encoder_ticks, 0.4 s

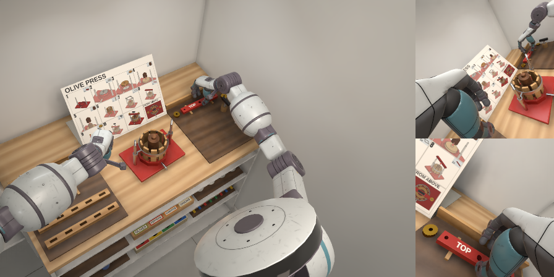R joints 46 44 -16 68 49 -59 -6, 820 -568 64, 7 0 -100, 100 1 7, 36, tips 21 30 153, 34 86 155, 9 87 154. L joints 106 45 -102 118 53 -47 55, 654 15 259, 15 -10 -98, -81 56 -17, 35, tips 21 -30 154, 34 -85 155, 9 -86 154. Torso joints 558. Base. Camera -51 316 1430, 39 -45 -80, -60 -79 15
2574,2543,1861,2819,2602,1377,1984,36,21,30,153,34,86,155,9,87,154,3255,2559,883,3390,2651,1508,2677,35,21,-30,154,34,-85,155,9,-86,154,558,0,0,2048

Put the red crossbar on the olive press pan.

2564,2537,1863,2809,2601,1394,1984,27,21,33,153,34,80,155,9,82,154,3255,2559,883,3390,2651,1508,2677,35,21,-30,154,34,-85,155,9,-86,154,558,0,0,2048
